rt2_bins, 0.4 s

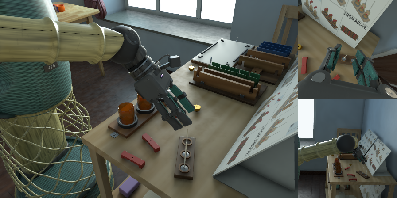R 764 -41 957, 61 17 -77, 26 -97 0, 44. Camera 953 -482 1343, -45 68 -57, 85 53 -4

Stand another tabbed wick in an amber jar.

0 129 126 129 128 128 128 154
